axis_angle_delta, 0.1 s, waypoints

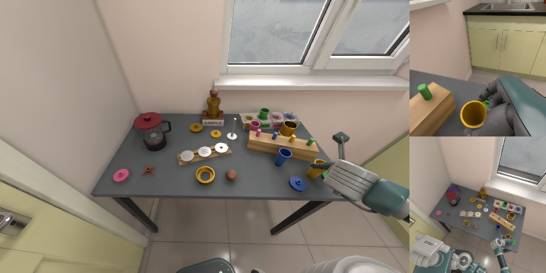R 316 -519 81, 61 -15 -78, -24 -97 0, 27, tips 15 17 125, 15 74 126, 7 44 68, -10 41 60, -22 40 54. Base. Head -13 44. Camera 130 -24 519, 70 -16 -70, -22 -97 0

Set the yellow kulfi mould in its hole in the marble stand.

position: 2.2 0.5 8.0; rotation: -0.03 0.02 1.00 9.3; gripper: 2.4; thumb: 0.0 0.2 0.0; index: 0.0 -0.2 0.0; middle: 0.0 0.0 0.4; ring: 0.0 0.0 0.3; little: 0.0 -0.1 0.3
base: 0.0 0.0 0.0
head: 0.3 0.0
